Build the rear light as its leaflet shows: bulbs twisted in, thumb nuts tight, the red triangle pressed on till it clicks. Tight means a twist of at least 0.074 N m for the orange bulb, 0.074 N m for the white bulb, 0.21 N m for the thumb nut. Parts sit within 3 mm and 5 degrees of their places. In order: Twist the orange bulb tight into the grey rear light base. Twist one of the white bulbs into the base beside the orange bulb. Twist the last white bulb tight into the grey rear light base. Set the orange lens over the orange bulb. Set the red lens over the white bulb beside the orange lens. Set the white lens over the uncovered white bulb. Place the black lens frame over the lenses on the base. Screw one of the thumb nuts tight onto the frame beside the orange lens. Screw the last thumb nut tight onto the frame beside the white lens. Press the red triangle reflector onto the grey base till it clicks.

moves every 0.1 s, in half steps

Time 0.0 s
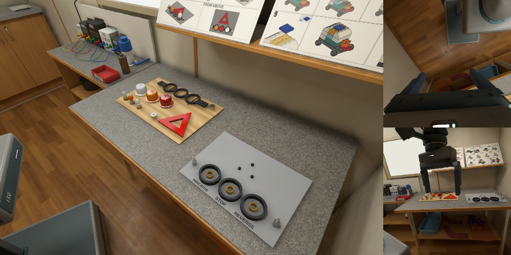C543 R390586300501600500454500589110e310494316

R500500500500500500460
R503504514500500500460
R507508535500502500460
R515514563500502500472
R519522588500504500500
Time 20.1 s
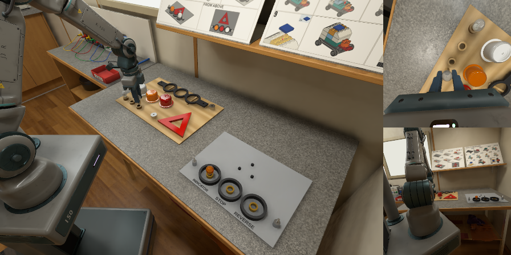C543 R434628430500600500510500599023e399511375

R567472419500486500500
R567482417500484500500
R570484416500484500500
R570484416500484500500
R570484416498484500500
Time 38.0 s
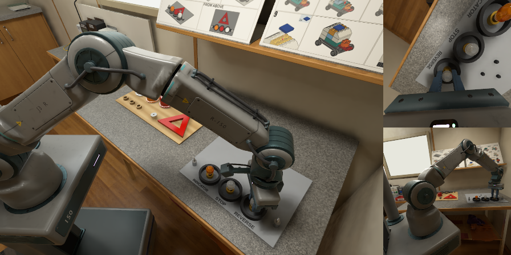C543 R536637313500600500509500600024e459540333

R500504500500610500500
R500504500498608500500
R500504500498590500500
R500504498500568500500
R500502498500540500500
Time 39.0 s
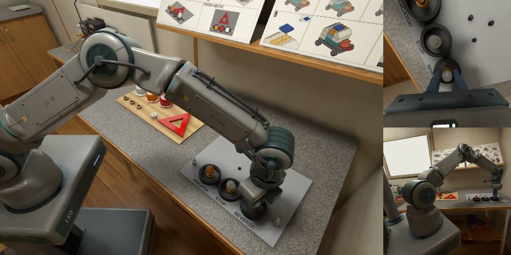C543 R536637313500600500583500555048e460543339

R500502500500502500539
hold
hold
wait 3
R498476502
R493454507500498500500
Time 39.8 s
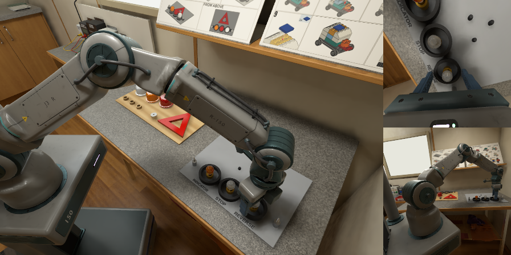C543 R536636313500600500584500555072e460542339

R475450538500492500500e469460529
R454464570500488500500
R442476591500486500500
R436482593500484502500
R436488593500482502500
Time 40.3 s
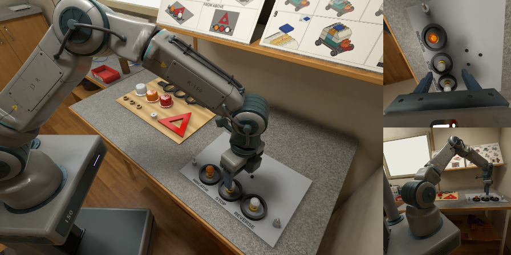C543 R526627328501600500579499562072e448529350

R438488595500482500500
R438488595500484500500
R438488595500484500500
R438490595500484502500
R438490595500484502500
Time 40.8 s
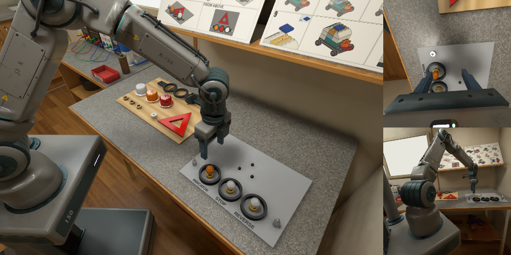C543 R508624355500600500567500574072e433519359

R438492593500484500500e447480534
R438492595500484500500e447482534
R438494595500484500500
R438496595500484500500
R438498593500484500500
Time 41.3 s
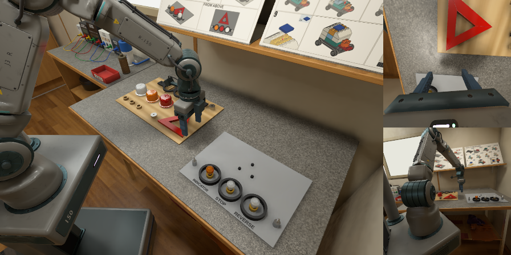C543 R491623380501600500555500583072e420514367

R438498595500484502500
R438502595500484502500
R438502595502482500500
R438504595502482500500
R438504593500484500500
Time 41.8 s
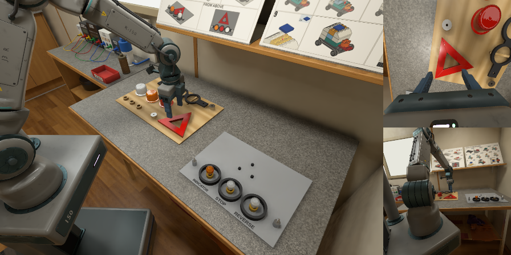C543 R475623405500600500542500591072e410514374

R438506595500484500500
R438506595500484500500e467514537
R438508593500484500500e468518539
R438510595500484500500e470520540
R438510595502484500500
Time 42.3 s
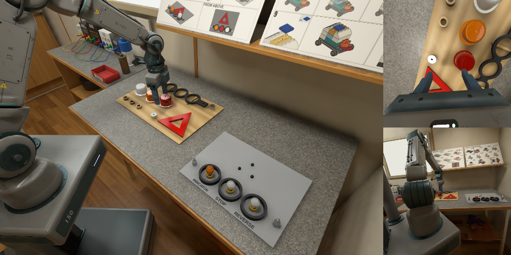C543 R458625429500600499529500596072e402517383

R440510593502484500500
R442510587500484500500
R447512580500486500500
R463518555500490500500
R481520531
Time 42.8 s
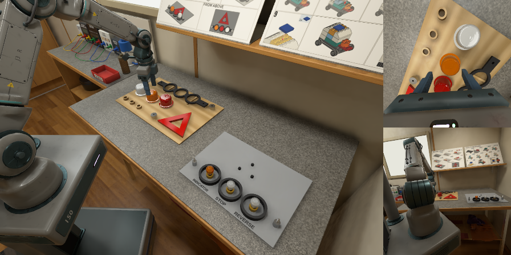C543 R444628450500600499516501599072e396524392

R493514511502498500500
hold
hold
hold
hold
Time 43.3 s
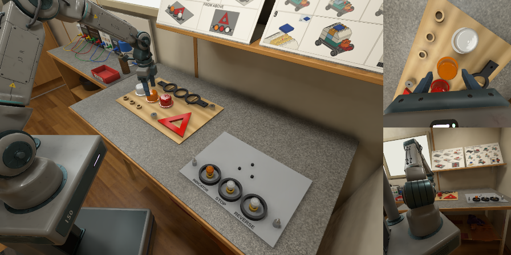C543 R443630452500600500515500599072e396525393

R500514498
R500528498
R502538500498500502500
R502536500
R500530500
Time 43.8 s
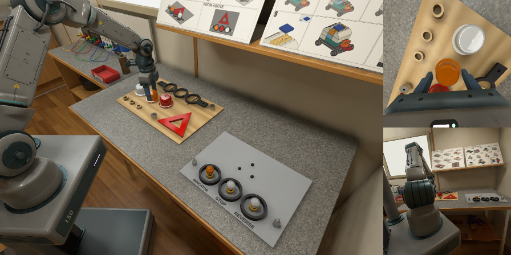C543 R443638452500600499515501599072e398528396

R498520500
R500510500
hold
hold
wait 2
R500500500500500500482
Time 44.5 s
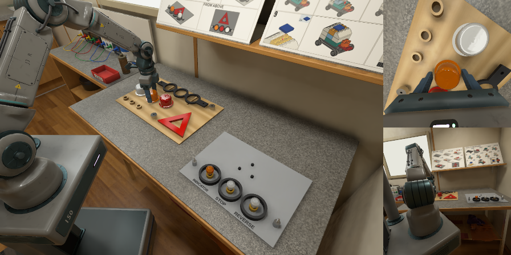C543 R443640452500600499515501599072e399530397

hold
hold
R498500498500500500497
hold
hold
R500500500
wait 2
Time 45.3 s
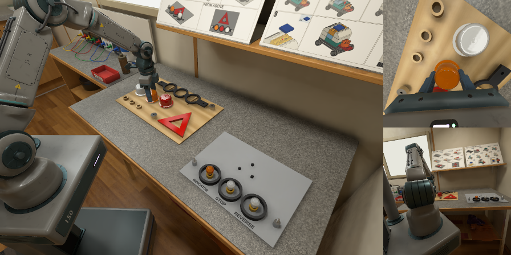C543 R443640452500600499515501599055e398530397

R502476498
R505450492
R517426471
R529422446
R543434425e503450446
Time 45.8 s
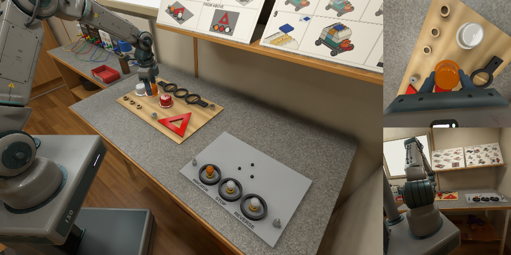C543 R446627446500600500515501599055e398522390

R550452412e508458449
R552468406
R557478402500500500500
R557486401
R555492400
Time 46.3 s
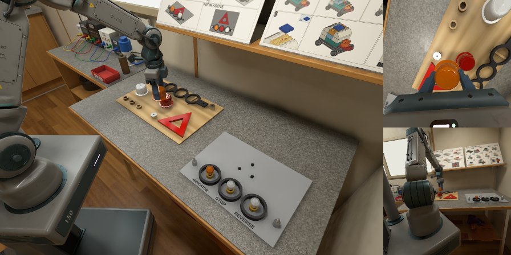C543 R461618422500600500515500599055e402512376

R555496400
R557500401
R557502401
R555504400
R555506400500500500500
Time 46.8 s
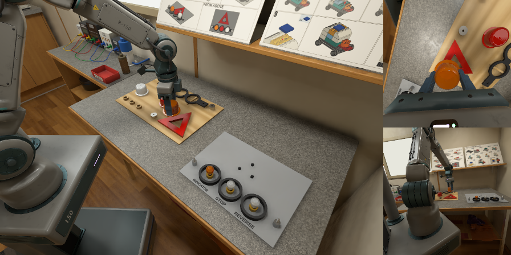C543 R474618399500600500515500599055e410509366

R555508400e534502477
R557510402
R555512402
R557512401
R555512400
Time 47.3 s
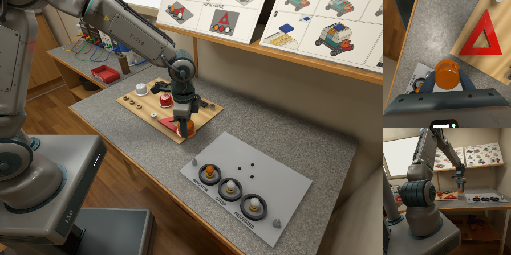C543 R490621370500600500515500599055e420511359

R555514402500500500500
R554516404
R552514408
R547514416
R536510437
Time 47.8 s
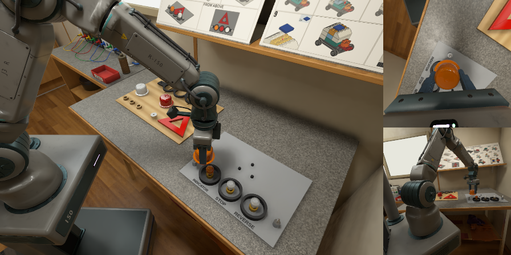C543 R504625346500600500515500599055e433515351

R524508460
R510502483
R503500494
hold
hold
hold
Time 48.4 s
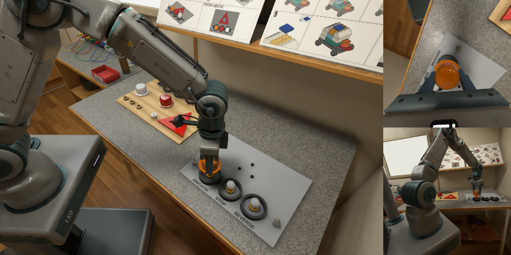C543 R507626340500600500515500599055e436517349

hold
hold
R502520500e509512509
R502540500
R502548500
R500542500
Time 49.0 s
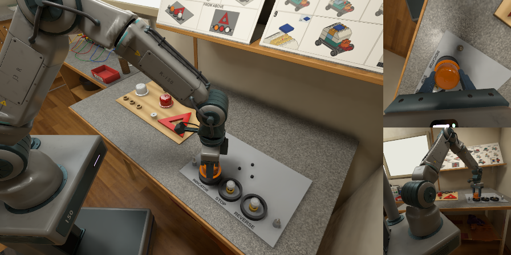C543 R507633340500600500515500599055e439520350

R498530500
R500522500
hold
hold
hold
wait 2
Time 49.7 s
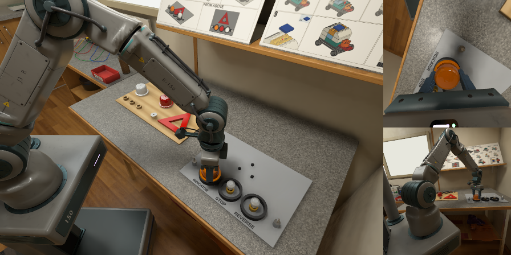C543 R507637341500600500515500599055e441522351

R498500500500500500517
hold
R500500500
hold
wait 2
R500478500
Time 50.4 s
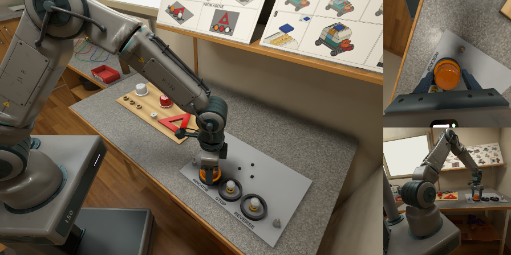C543 R507637341500600500515500599072e441522351

R498456504
R488438525
R475440552
R465454579
R458472593
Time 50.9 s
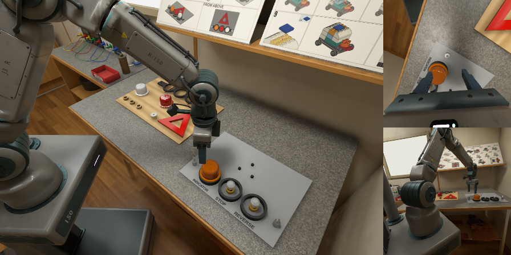C543 R502624353500600500515500599072e431515353

R458484597
R456490597
R455494599
R455498599e464496541
R455500599e466500541
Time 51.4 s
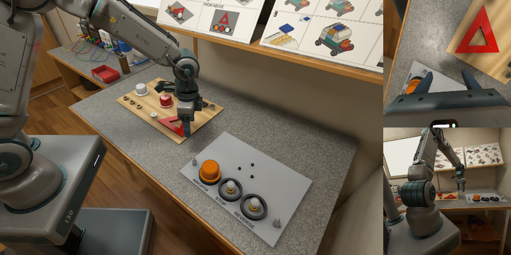C543 R490622378500600500515500599072e421512362

R455502599e469504537
R455506599e473506536
R455508599e475508538
R455510599e476512540
R456512597e476516542
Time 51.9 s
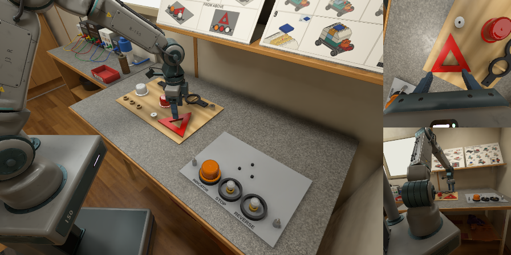C543 R478624404500600500515500599072e414514372

R456514597
R458514597
R456516597
R456516595
R458516591
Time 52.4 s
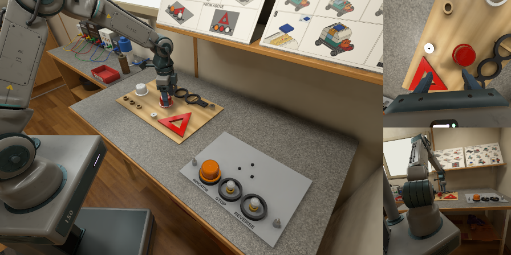C543 R466628429500600500515500599072e408520384

R465516581
R475512560500500498500
R483508537
R490502517
hold
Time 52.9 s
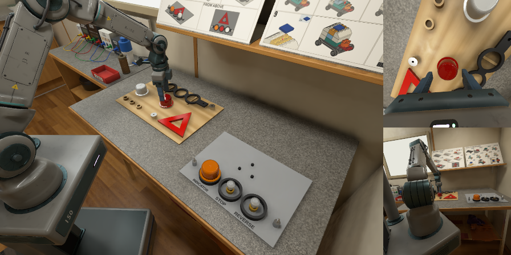C543 R461630441500600500515500599072e405525391

hold
hold
hold
R502514500
R502528500
R502538500
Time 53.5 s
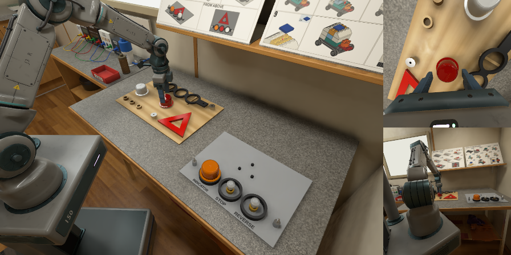C543 R461634441500600500515500599072e406527392

R500538500502500502500
R500532500
R500522500
hold
hold
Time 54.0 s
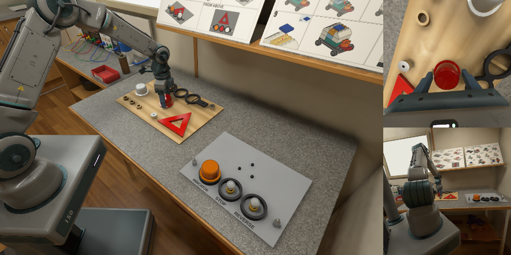C543 R461640441499600500515500599072e408530393

R500500498
hold
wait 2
R500500500500500500481
hold
hold
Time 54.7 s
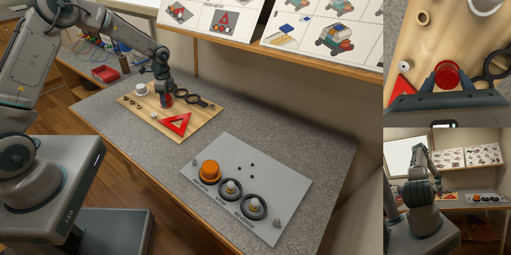C543 R461640441499600500515500599055e408530393

hold
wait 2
R507482489
R515466471
R529460442
R541466419
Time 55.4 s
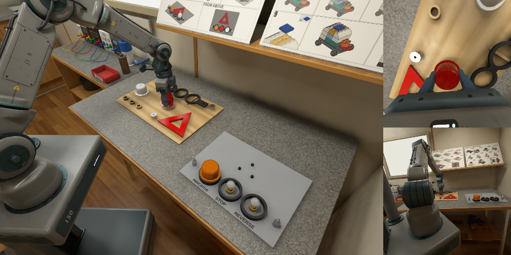C543 R464634435500600500515500599055e409525389

R548470406e516468457
R550472404
R548474404
R551474402
R550474404
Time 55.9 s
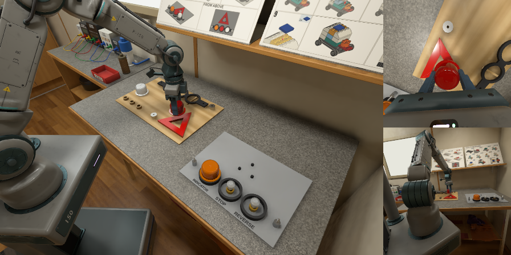C543 R479627408500600501515499599055e414518377

R548478404
R551480402
R551482402
R551482402
R551486402
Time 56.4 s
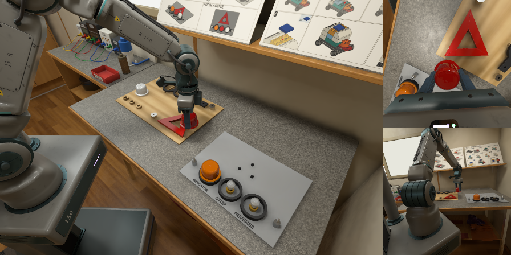C543 R492622382500600500515500599055e421514365

R551488402
R553490402
R551494402e533508471
R551496400
R551498402
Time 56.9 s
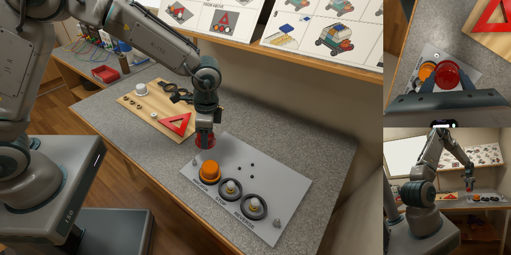C543 R504620359500600500515500599055e430515356

R553498400
R551500402
R550504404
R548512410
R541520419
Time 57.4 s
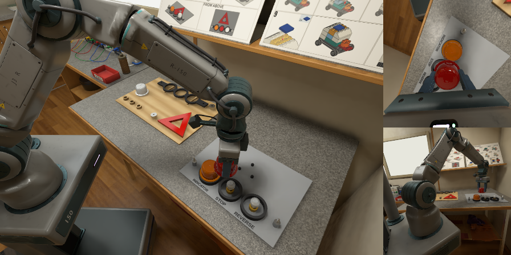C543 R519621332500600500515500599055e441521346

R527526448
R512526475
R505518494
hold
hold
hold
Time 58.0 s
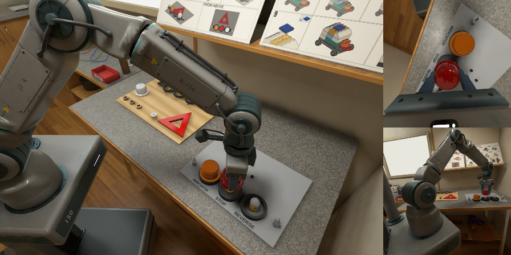C543 R522626327500600500515500599055e446525342

hold
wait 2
R498520500
R498540500
R500548500
R500540500
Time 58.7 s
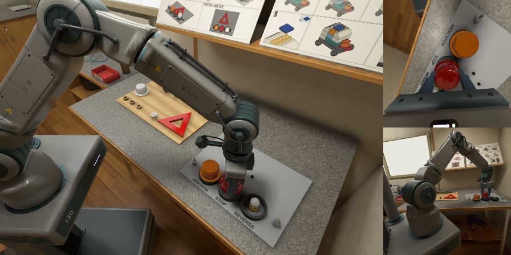C543 R522632327500600500515500599055e448527342

R498530500e511514509
R500520500e507510509
hold
R500502500
hold
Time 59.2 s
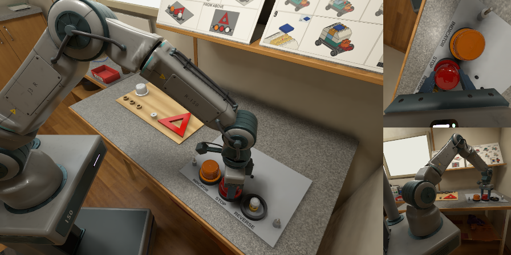C543 R521637327500600500515500599055e450530344

hold
R500500500
hold
hold
R500500500500500500517
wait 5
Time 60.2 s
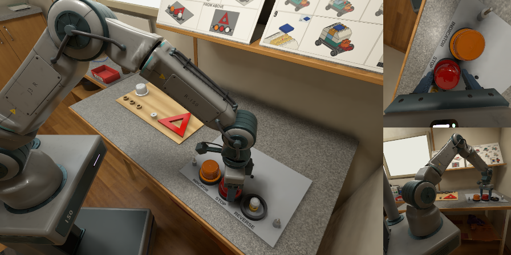C543 R521637327500600500515500599072e450530344

R500474500
R498450504
R479436528
R459442559500498500500
R445458584500496500500
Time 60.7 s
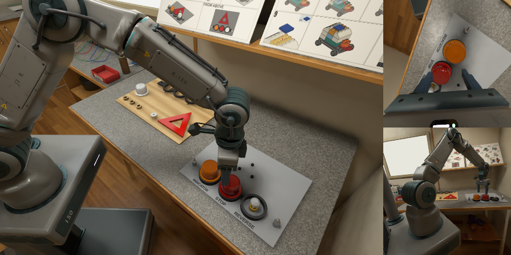C543 R517626332500600500515500599072e443522346

R440478591500494500500
R438490595
R435492597500496502500
R435494597500496500500
R435494597500496500500
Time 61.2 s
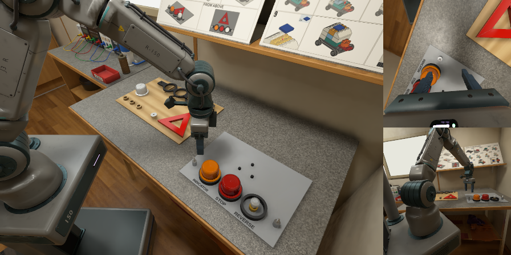C543 R499622360501600500510500599072e428514355

R435496597500496500500
R435496597500496502500
R436498595500496502500e455492534
R438500595500496500500
R435502597500496500500
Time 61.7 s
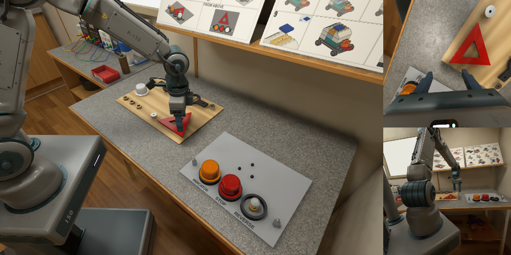C543 R482622385500600500507500600072e416510363

R435502597500496500500
R435504597500496500500
R438506595500494500500
R438508595
R435508597502496500500
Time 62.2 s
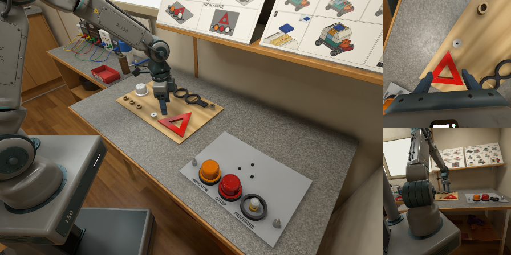C543 R465623410500600499503501600072e407511371

R435508597502496500500
R436510595500496500500
R438510595500496500500e468522545
R437510597500496500500e468524547
R437510597500496500500e470526546
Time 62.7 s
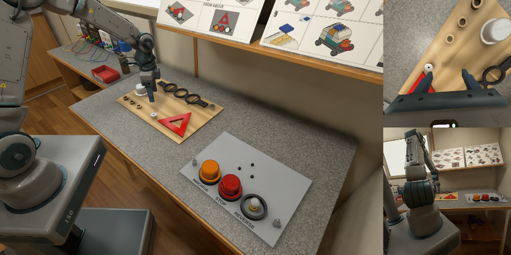C543 R448625436500600499499501600072e399516382

R436512595502496500500e474530544
R436514595502496500500e474534544
R438512595500496500500e474538546
R440512591500496500500e476538546
R447512582502496500500e478538540
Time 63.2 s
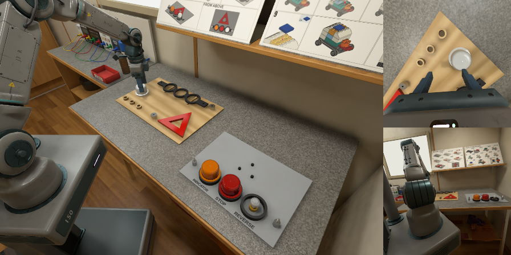C543 R432629460500600499496501600072e392525394

R459510561502496500500
R474506540
R488502519
hold
hold
hold
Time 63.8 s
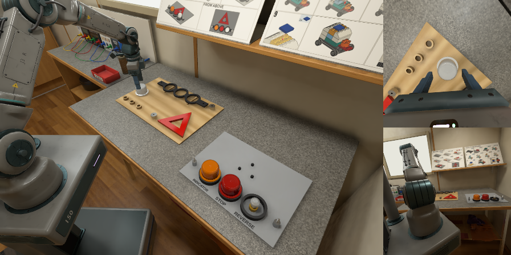C543 R427630467500600500494500600072e390530399

hold
R500514500
R500528500
R500540500
R500538500
R500532500
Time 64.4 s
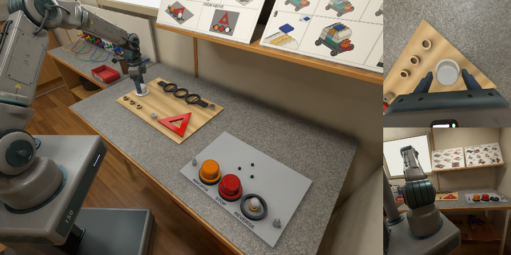C543 R427637467500600500494500600072e391533401

R500520500
R500510500
hold
hold
hold
hold
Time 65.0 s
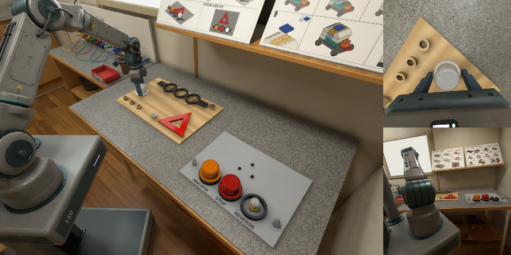C543 R427640467500600500494500600072e391534402

R500498500500500500482
hold
hold
R500500498500500500497
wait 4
R507480493
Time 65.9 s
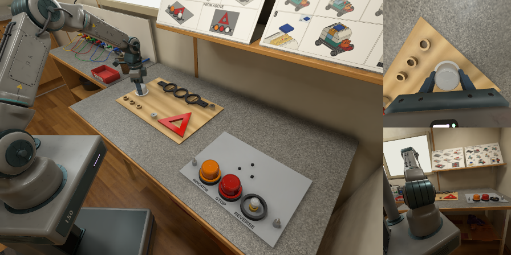C543 R427640467500600500494500600055e391534402

R516460479
R534452453
R550460428
R560470413
R562476407
